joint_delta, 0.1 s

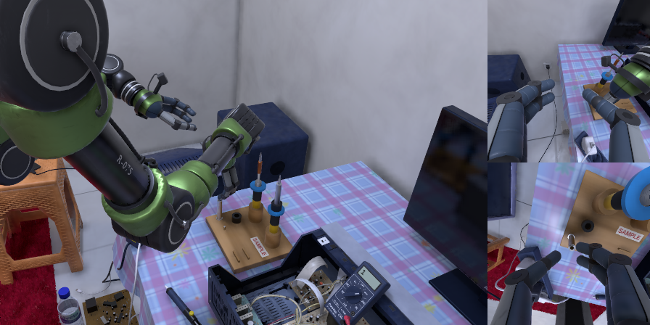R joints -26 22 73 38 -82 106, 547 74 114, 0 0 -100, 15 -99 0, 22, tips 0 -20 146, 12 19 146, -12 19 146. L joints 24 -2 108 70 -102 32, 559 217 250, 76 -41 -50, -48 -88 0, 41, tips 0 30 146, 12 -29 146, -12 -29 147. Torso joints 504. Base. Camera 14 -601 800, 55 61 -57, 76 -65 5

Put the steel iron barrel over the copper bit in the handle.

R501499491501507493500t500500500i500500500m500500500 L500500500500500500501t500500500i500500500m500500500 B500500500
